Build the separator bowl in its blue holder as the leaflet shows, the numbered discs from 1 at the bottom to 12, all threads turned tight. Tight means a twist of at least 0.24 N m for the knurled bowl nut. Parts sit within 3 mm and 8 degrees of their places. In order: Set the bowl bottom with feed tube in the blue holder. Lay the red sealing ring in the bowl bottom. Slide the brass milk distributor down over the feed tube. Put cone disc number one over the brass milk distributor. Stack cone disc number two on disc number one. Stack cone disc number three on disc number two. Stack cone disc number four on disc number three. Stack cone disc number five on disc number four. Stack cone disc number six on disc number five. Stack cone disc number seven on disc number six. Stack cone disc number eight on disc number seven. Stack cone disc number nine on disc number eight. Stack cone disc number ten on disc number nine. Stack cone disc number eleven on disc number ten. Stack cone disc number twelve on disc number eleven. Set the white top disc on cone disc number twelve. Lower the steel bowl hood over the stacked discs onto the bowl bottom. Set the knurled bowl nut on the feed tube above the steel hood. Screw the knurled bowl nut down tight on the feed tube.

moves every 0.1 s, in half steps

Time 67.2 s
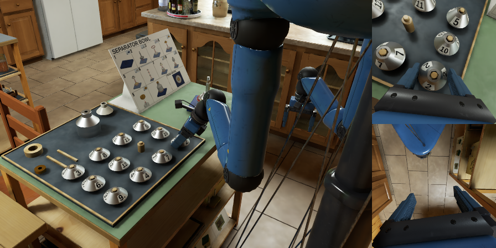C532 R621680531500600498407501536094e635634455 L495670490447583518531500595069e540634402

hold
hold
L500500500500500500493
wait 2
L500482500
L502462502500502500500
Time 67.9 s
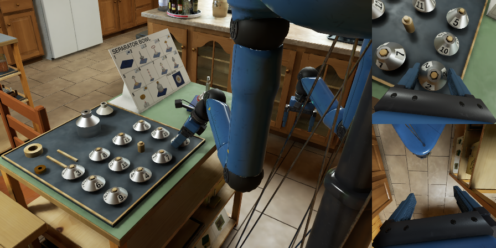C532 R621680531500600498407501536094e635634455 L495669490447583518531500595069e540634402

L505444513498506500500
L512432531500512500500
L522438560500522500500
L530450582500530500500
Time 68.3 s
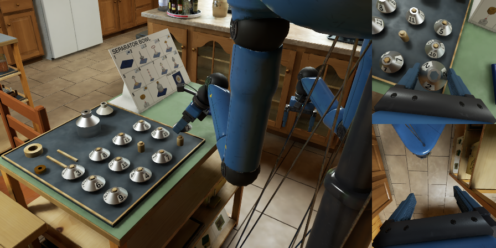C532 R621680531500600498407501536094e635634455 L498656497449583523540500591069e538634410

L534456591500534500500
L536458593500536500500
L538458594500536500500
L536456593502534498500
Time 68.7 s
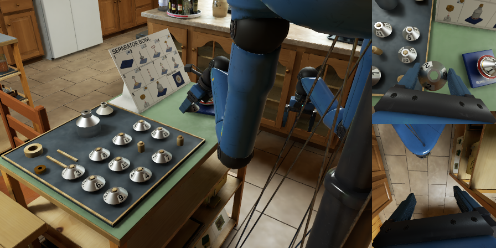C532 R621680531500600498407501536094e635634455 L505647518457583535563501578069e537633426

L536458591502534498500
L538462592500532500500
L540468594500528500500
L538472596500526498500
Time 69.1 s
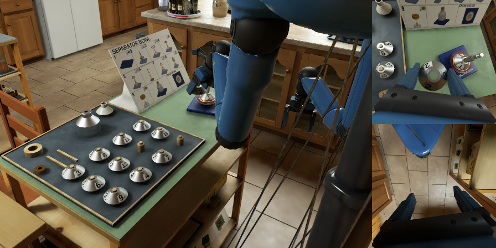C532 R621680531500600498407501536094e635634455 L513638539466583544580500561069e537628443

L538478596502522498500
L538486596502516500500
L536494591500510500500
L534498585500506500500
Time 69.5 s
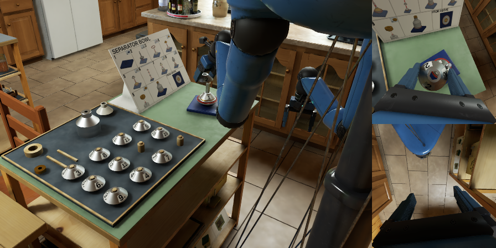C532 R621680531501600498407501536094e635634455 L521635560472583548587500550069e538620459

L526500564502504500500
L516502540
L508502520
hold
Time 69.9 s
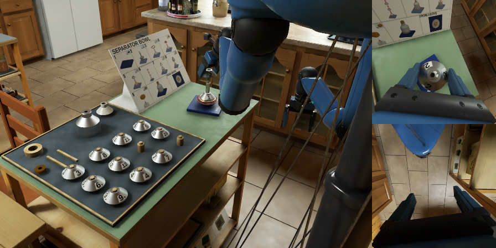C532 R621680531500600498407501536094e635634455 L525635570473583549588500548069e540614466

hold
hold
L500502500
hold
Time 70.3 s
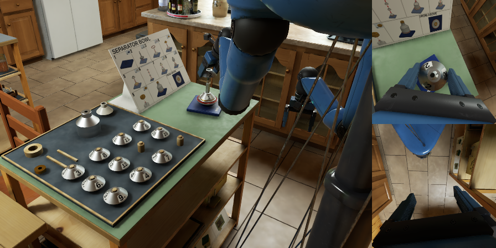C532 R621680531500600498407501536094e635634455 L525635570473583549588500548069e540614466

L500502500
L500516498
L498534498
L498546498
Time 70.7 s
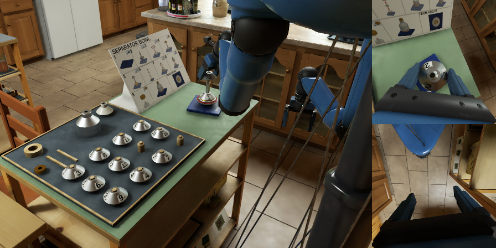C532 R621680531500600498407501536094e635634455 L525639570473583549588500548069e540615465

L500550500500502498500
L500548500
L500548498500500500500
L500548498
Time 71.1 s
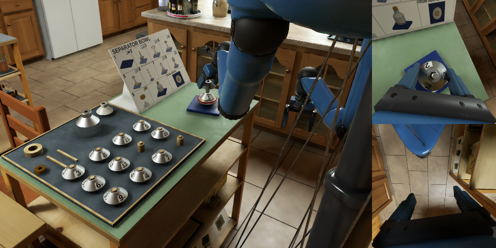C532 R621680531500600498407501536094e635634455 L525651570474583549588500548069e539617463

L502548498
L500544500
L500538500500500500513
L500522498
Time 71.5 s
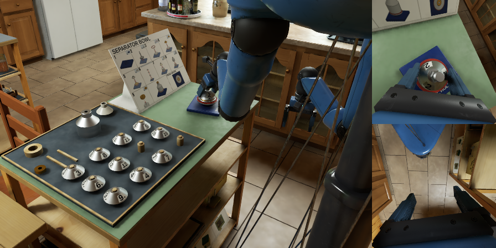C532 R621680531500600498407501536094e635634455 L525660570474583549588500548069e539618462

hold
hold
hold
hold
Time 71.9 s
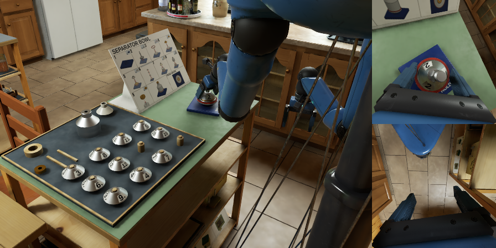C532 R621680531500600498407501536094e635634455 L525661570474583549588500548082e539618461

L504482491
L509464477
L508446459500498500500
L500436443500494500500
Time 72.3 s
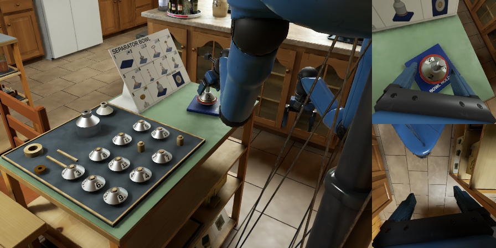C532 R621680531500600498407501536094e635634455 L527652563473583549587500549082e540620458

L470452428500488500500
L439478420500482500500
L421498418498480500500
L414506421498478500500
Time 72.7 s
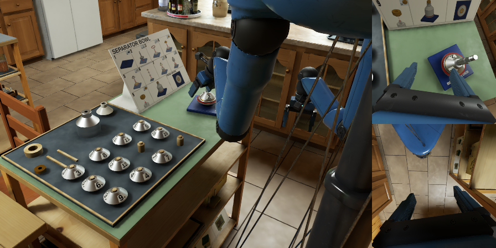C532 R621680531500600498407501536094e635634455 L514648546468583545580499559082e537626446

L414510421500478500500
L416510422500478502500
L416508422500478502500
L416506422500478500500
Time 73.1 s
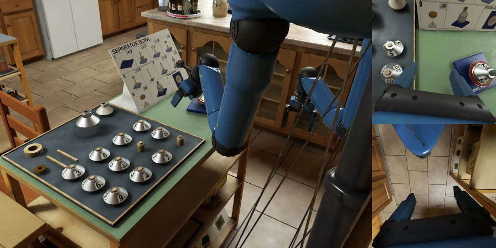C532 R621680531500600498407501536094e635634455 L496650529460583539570499572082e534631434

L416508422500478500500
L418510422498478502500
L418508422498478502500
L418508422500478500500
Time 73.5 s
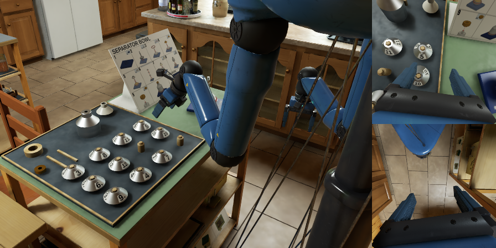C532 R621680531500600498407501536094e635634455 L477652511455583532557500582082e532633425

L418508422500478500500
L418508422500478502500
L418508422500478502500
L418508422500478502500
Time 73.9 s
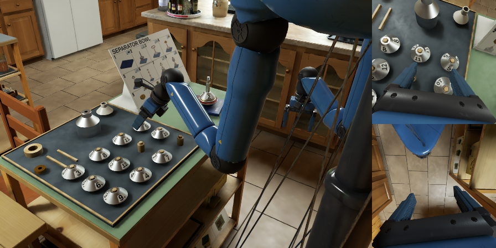C532 R621680531500600498407501536094e635634455 L460654494450583524543499590082e532633419

L418508422500478502500
L418508422498478500500
L418506422498478500500
L418506424500478502500
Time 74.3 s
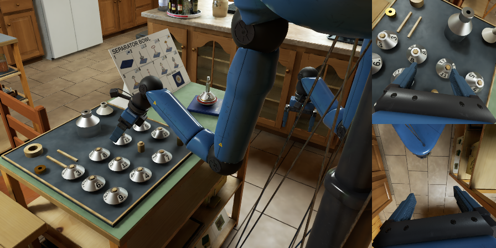C532 R621680531500600498407501536094e635634455 L442655476447583515527500596082e530633417

L418508422500478502500
L418508422500478502500
L418508422500480500500
L420506422500480500500
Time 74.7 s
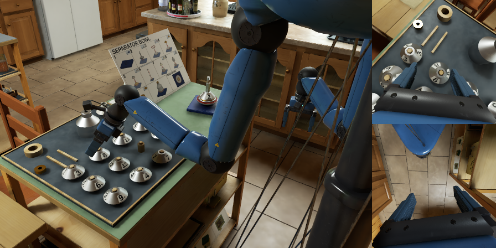C532 R621680531500600498407501536094e635634455 L424658459445583507512499599082e524633418

L422506425500478502500
L429506430498480502500
L444504446498486502500
L463502464500490500500
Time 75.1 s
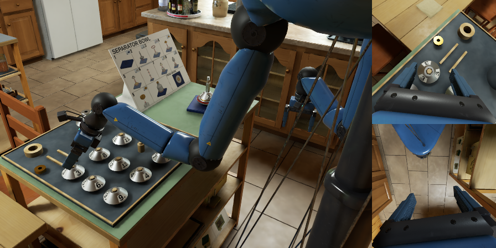C532 R621680531500600498407501536094e635634455 L410659445444583499499500600082e516631418

L481502482500494500500
hold
hold
hold
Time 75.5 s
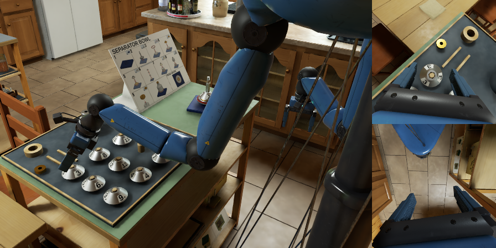C532 R621680531500600498407501536094e635634455 L408659443444583498497500600082e514630418

hold
L500512500
L500524500
L502534498
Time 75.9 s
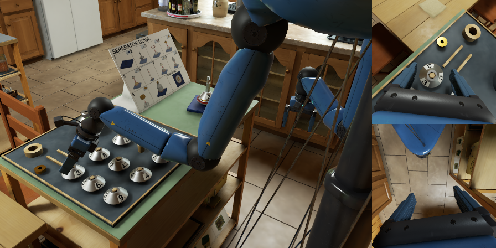C532 R621680531500600498407501536094e635634455 L408663443444583498497500600082e515631418

L502540498
L502538498
L500528498
L500514500
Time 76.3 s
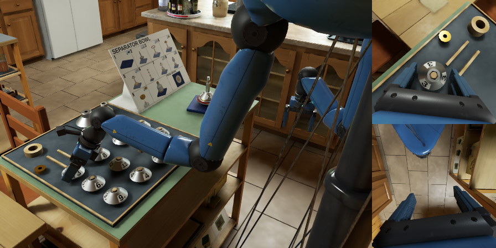C532 R621680531500600498407501536094e635634455 L409670443444583498497500600082e516631417

hold
L502500500
L500500500500500500481
hold
L500498500
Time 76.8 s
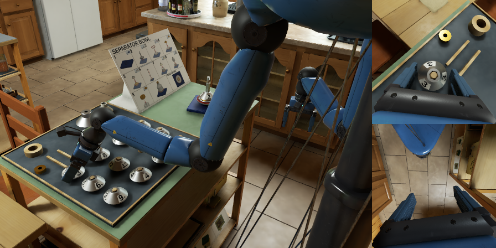C532 R621680531500600498407501536094e635634455 L409670443444583498497500600073e516631417

hold
hold
hold
hold
L500500498500500500490
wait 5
L500480500
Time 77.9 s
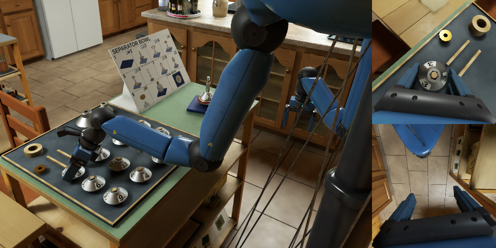C532 R621680531500600498407501536094e635634455 L409670443444583498497500600070e516631417

L502458502
L507438507
L513426515500502500500
L528426532500506500500
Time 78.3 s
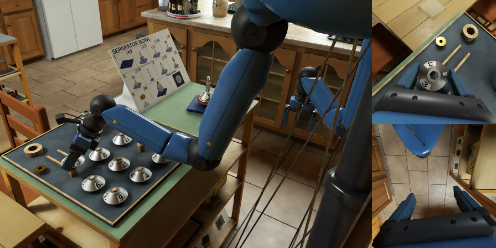C532 R621680531500600498407501536094e635634455 L410658445444583499498500600070e515631418

L545436550500510500500
L559450563500514500500
L569462573500516500500
L572470578500516500500
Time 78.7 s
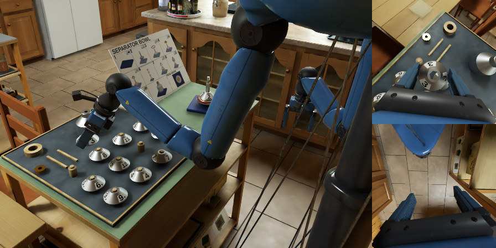C532 R621680531501600498407501536094e635634455 L422646458444583504507500600070e519631420

L572474578500516500500
L573474580500516498500
L574476578500516498500
L573478580500516500500
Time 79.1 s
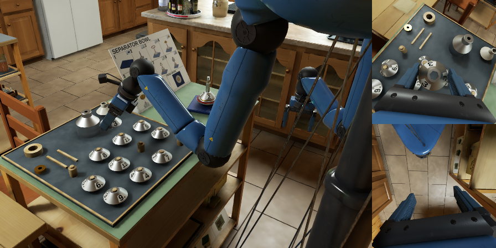C532 R621680531501600498407501536094e635634455 L438640476445583511519500598070e522632423

L573480580500516500500
L573480580500518498500
L573482580500518498500
L573484580500516500500
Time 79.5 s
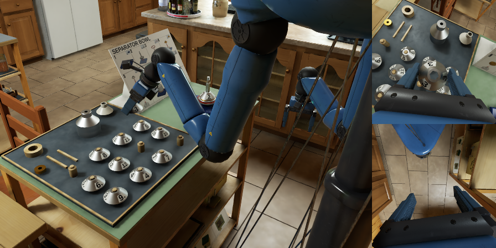C532 R621680531501600498407501536094e635634455 L454636494447583517532500595070e525631429

L575486581500516500500
L575488581500516498500
L575490581500518498500
L575490581500518500500
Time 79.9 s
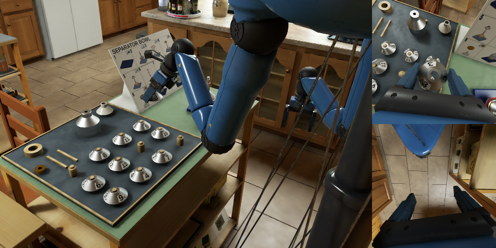C532 R621680531501600498407501536094e635634455 L471633512450583524543501590070e527629437

L576492579500516500500
L575494581502516498500
L575498581502518498500
L576500579500518500500
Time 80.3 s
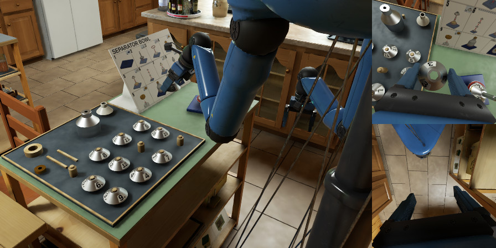C532 R621680531501600498407501536094e635634455 L488632530453583530554500584070e530626446

L576502579500516500500
L575504581500514500500
L575504581500512498500
L576506579502510498500
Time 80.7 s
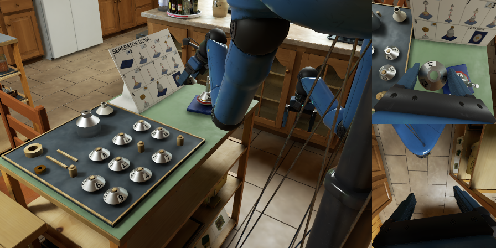C532 R621680531501600498407501536094e635634455 L504633548456583534563501578070e535621457

L574506578502508500500
L573506574500506500500
L568506569
L550506553
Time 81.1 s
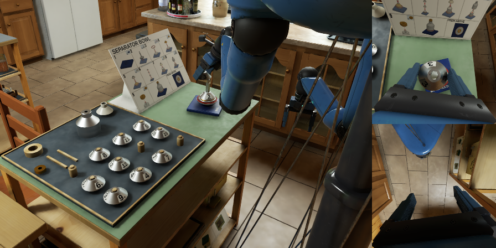C532 R621680531501600498407501536094e635634455 L520635564458583536566501575070e541613468

L532504535
L515502517
L505500505
hold
